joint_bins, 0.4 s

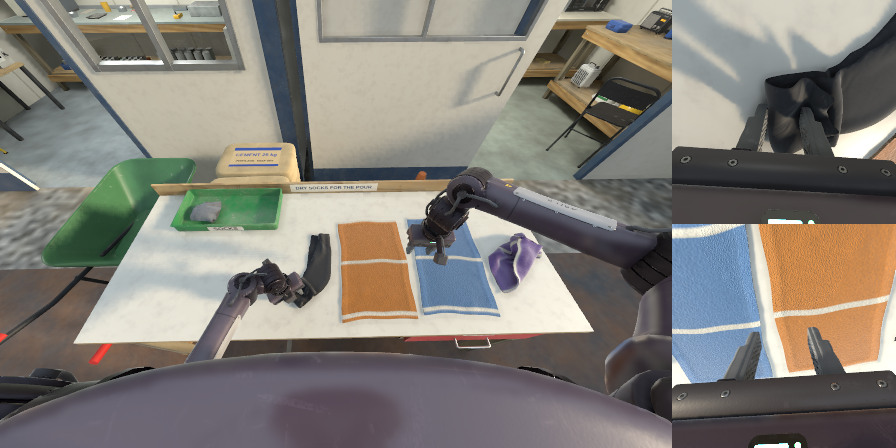R joints 66 56 -83 101 -75 -19 134, 462 -256 1030, 9 0 -100, 4 100 1, 50. L joints -7 12 -11 87 -44 -62 -94, 388 146 837, 10 -17 -98, 50 -84 20, 34. Torso joints 938. Base. Head 0 54. Camera 128 -1 1639, 58 0 -81, 0 -100 0

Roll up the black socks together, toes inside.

128 128 128 128 128 128 128 115 124 126 135 129 127 138 121 55 128 128 128 128 128 128
